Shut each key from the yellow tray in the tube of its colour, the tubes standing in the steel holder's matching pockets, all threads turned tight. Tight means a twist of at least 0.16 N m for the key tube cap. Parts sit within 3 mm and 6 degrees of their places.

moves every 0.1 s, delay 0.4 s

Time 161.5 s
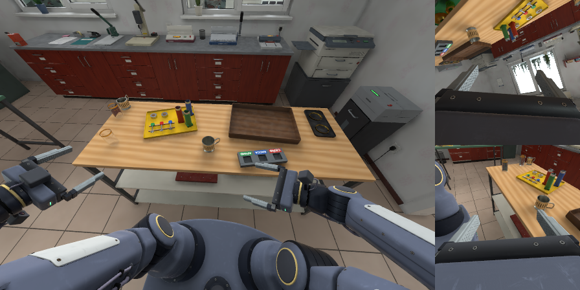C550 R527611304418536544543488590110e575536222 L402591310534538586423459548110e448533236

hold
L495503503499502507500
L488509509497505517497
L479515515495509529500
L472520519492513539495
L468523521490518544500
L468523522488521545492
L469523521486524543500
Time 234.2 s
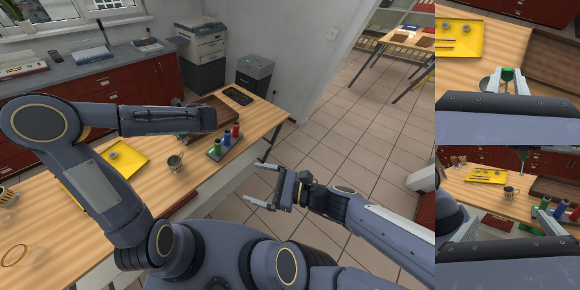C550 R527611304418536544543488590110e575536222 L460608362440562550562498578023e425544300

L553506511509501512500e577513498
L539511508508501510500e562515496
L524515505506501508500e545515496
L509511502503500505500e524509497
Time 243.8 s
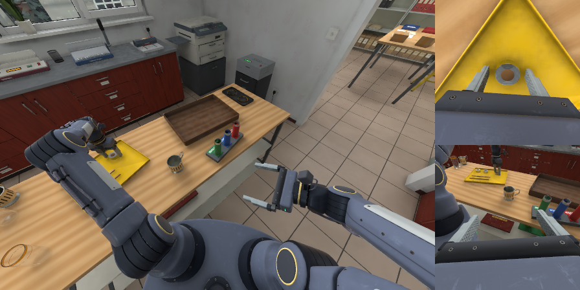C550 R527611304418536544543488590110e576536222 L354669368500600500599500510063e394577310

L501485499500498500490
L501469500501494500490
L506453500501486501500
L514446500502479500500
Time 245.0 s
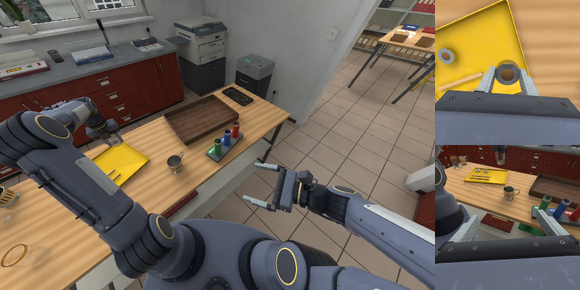C550 R527611304418536544543488590110e576536222 L374641370498599510583496556044e406555300

L562486503508478495500
L562488502507478494500
L563489502505478494500
L563491501503478493500
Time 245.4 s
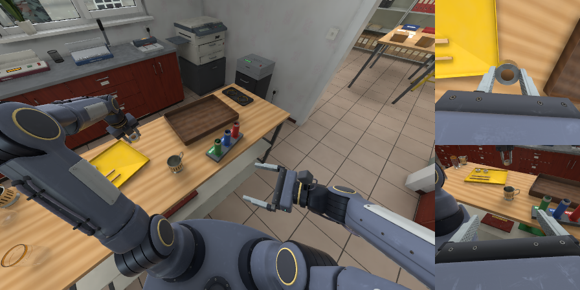C550 R527611304418536544543488590110e576536222 L400634372496597522560485579044e417543291

L565493501501478492500
L563495500499478492500
L564496500498478493500e515502517
L565498498496477493500
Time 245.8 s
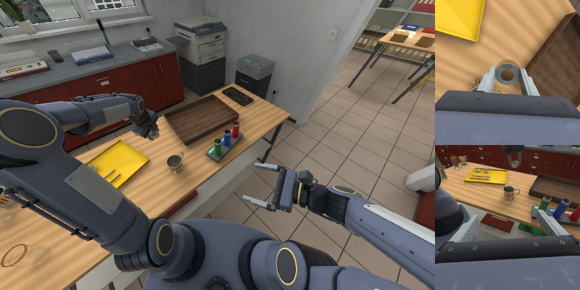C550 R527611304418536544543488590110e576536222 L426629373495595529531474592044e424538286

L564501497493477493500
L563502497491478493500
L564504497490478494500
L562505497491478494500
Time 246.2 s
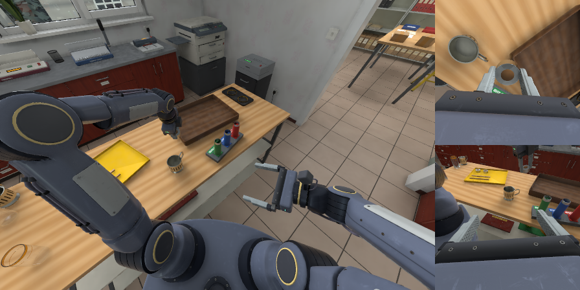C550 R527611304418536544543488590110e575536222 L453627373495596526498474597044e430537290

L559507497491477495500
L554509497491478496500
L540514497493481498500
L523517498497486499500e516511515
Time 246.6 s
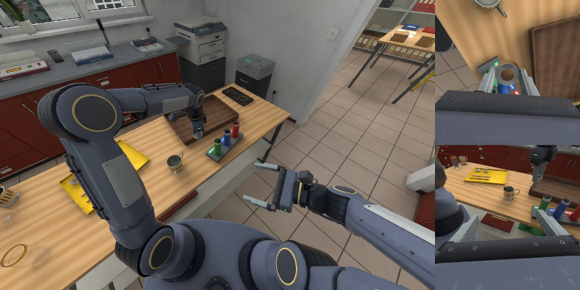C550 R527611304418536544543488590110e575536222 L479629372497599512466488593044e441540302

L510512499499492499500
L502504499
hold
hold
